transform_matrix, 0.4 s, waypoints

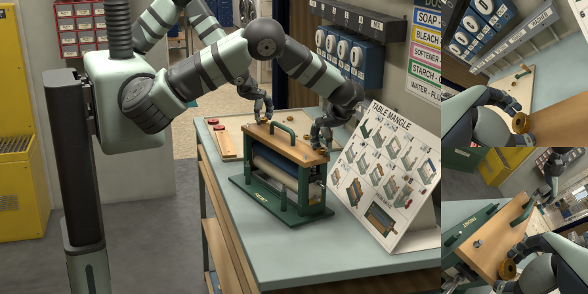R 531 -200 1062, 4 1 -100, -5 100 1, 36, tips 13 15 104, 20 64 105, 5 64 105, -8 34 55. L 491 97 1061, 8 0 -100, -84 -54 -7, 36, tips 13 -15 104, 20 -63 105, 5 -64 105, -8 -34 56. Base. Camera -152 -1341 1605, 30 88 -38, 94 -34 -3
right matrix: -0.998 -0.049 0.037 0.531 -0.049 0.999 0.012 -0.200 -0.038 0.011 -0.999 1.062; gripper: 0.036; thumb: 0.013 0.015 0.104; index: 0.020 0.064 0.105; middle: 0.005 0.064 0.105; ring: -0.008 0.034 0.055
left matrix: 0.539 -0.839 0.077 0.491 -0.841 -0.541 0.003 0.097 0.039 -0.066 -0.997 1.061; gripper: 0.036; thumb: 0.013 -0.015 0.104; index: 0.020 -0.063 0.105; middle: 0.005 -0.064 0.105; ring: -0.008 -0.034 0.056
base: 0.000 0.000 0.000

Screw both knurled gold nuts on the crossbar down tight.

right matrix: -0.976 -0.216 0.033 0.531 -0.216 0.976 0.020 -0.200 -0.037 0.012 -0.999 1.061; gripper: 0.037
left matrix: 0.670 -0.739 0.074 0.491 -0.741 -0.671 0.015 0.098 0.038 -0.065 -0.997 1.061; gripper: 0.037; thumb: 0.012 -0.015 0.105; middle: 0.005 -0.065 0.105
